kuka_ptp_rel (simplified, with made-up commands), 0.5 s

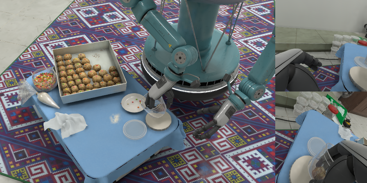R joints 35 0 -61 65 -17 -82 123, 425 -51 71, -7 16 -98, 52 -84 -17, 30, tips 16 24 124, 21 68 125, 4 70 126. L joints 29 15 -51 39 2 28 75, 428 90 37, 2 -75 -66, -100 -3 0, 95, tips 15 8 124, 21 -102 125, 4 -102 126. Torso joints 25. Camera 1102 39 851, -67 -18 -72, -28 96 2

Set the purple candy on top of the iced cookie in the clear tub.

R: PTP_REL {A1 0.58, A2 3.56, A3 -9.85, A4 1.36, A5 -5.19, A6 5.59, A7 -5.58}
R: GRIP(14.9)
L: PTP_REL {A1 0.09, A2 -0.13, A3 -0.04, A4 -0.37, A5 -0.01, A6 0.20, A7 0.04}
L: GRIP(95.2)
